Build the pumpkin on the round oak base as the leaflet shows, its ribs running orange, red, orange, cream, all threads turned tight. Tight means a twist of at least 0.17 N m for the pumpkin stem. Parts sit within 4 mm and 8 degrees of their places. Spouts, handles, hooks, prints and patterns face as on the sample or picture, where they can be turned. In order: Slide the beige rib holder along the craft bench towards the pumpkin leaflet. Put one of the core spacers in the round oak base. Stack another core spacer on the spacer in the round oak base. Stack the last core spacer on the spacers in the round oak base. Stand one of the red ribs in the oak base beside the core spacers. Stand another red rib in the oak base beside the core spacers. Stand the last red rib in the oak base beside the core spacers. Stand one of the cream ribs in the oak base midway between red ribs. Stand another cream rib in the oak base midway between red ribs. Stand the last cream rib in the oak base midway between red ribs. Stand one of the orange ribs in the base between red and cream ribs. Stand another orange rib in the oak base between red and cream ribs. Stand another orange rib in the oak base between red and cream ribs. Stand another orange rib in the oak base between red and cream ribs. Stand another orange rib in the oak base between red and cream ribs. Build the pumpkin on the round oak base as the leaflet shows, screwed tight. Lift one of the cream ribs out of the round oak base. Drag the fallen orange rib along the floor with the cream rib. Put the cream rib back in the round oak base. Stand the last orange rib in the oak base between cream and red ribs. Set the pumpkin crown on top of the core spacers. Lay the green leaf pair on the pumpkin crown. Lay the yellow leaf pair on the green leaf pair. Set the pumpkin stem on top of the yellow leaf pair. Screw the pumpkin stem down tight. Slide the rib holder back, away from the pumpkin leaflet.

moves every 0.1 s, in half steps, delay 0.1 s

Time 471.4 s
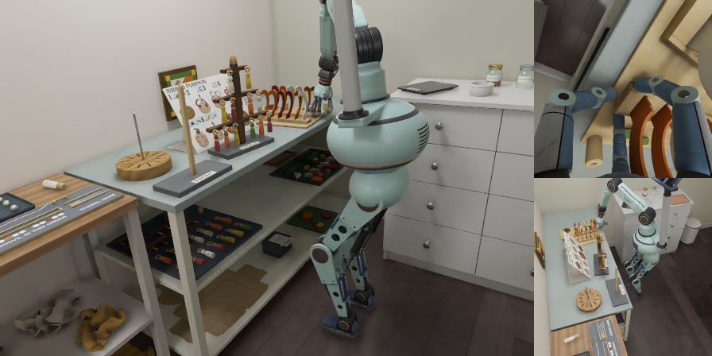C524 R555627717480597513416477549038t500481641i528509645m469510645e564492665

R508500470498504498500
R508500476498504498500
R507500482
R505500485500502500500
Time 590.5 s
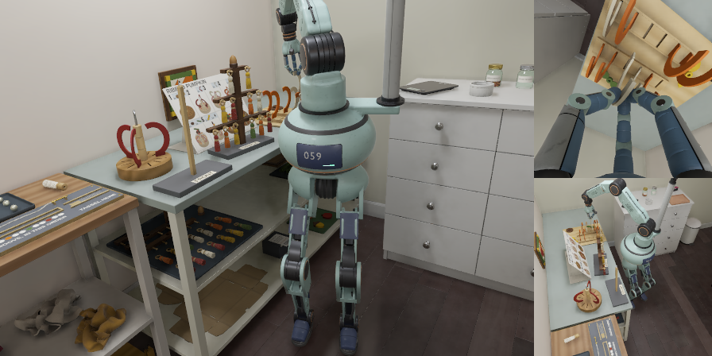C524 R528573712514598511417505555001t500489647i506504646m495505647e529474631

R428458432494494499500
R422464435494492499500
R417470439496492499500
R413478441496492501500
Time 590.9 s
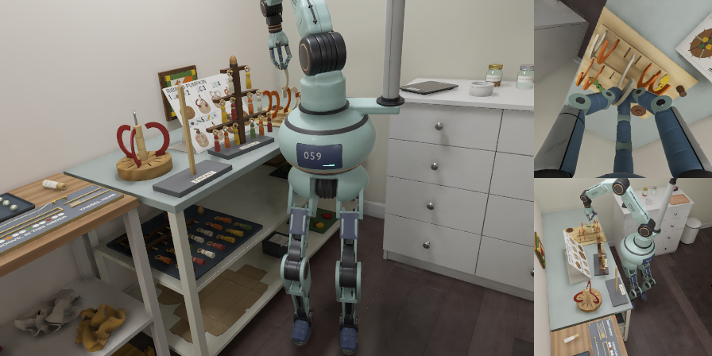C524 R512565698514599509414508551001t500489647i506504646m495505647e522465618

R408482442496492501500
R410484444496490499500
R410488446496490499500
R408488444496490501500
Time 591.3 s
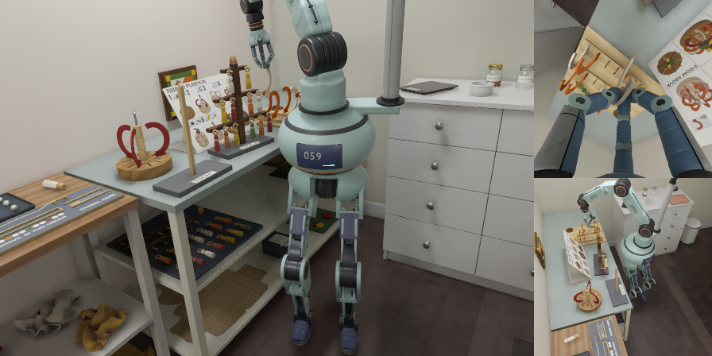C524 R490560684515599508411510544001t500489647i506504646m495505647e512462607

R408488444498490500500
R409490440498488500500
R413490441498488500500
R413488439498488502500
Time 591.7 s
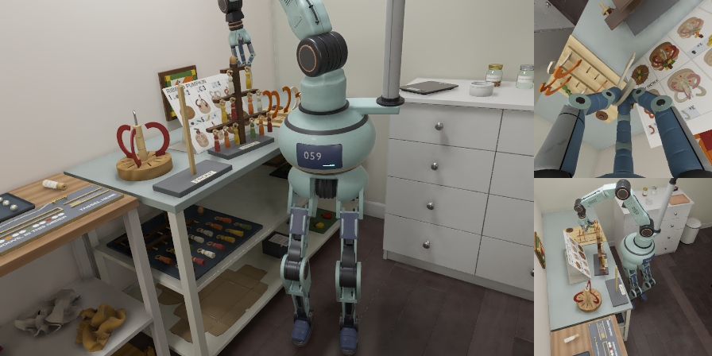C524 R473558673514599508408510537001t500489647i506504646m495505647e507461602

R412488435498488502500
R415488431498488502500
R417486430500488502500
R421486430500488502500
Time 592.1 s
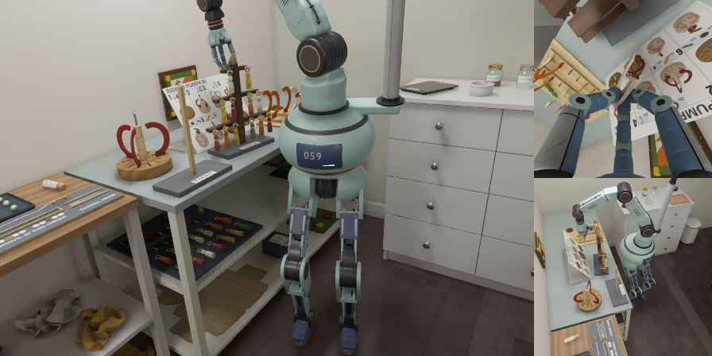C524 R454556658513599509405510528001t500489647i506504646m495505647e501461595

R423488427500488502500
R423490427500488502500
R423492427500488502500
R421494426502486502500
